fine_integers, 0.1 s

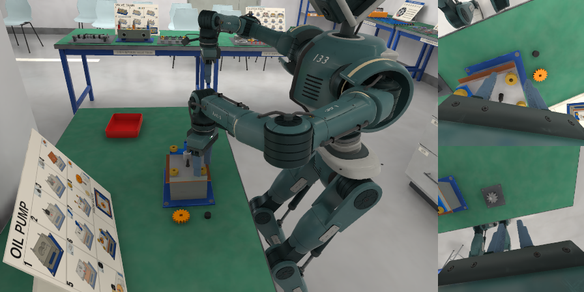R 392 -277 260, 0 0 -100, 0 -100 0, 26. L 447 110 122, 1 0 -100, 53 85 0, 58. Base. Camera 526 830 638, -15 -84 -52, -99 14 4
39178,-27651,25987,31406,-2,-76,2556,44723,11042,12221,8560,30174,40,5808,0,0,0

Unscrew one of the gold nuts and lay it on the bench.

39185,-27680,25959,31406,-6,-78,2556,44723,11042,11321,8692,30136,40,5808,-15,-9,0
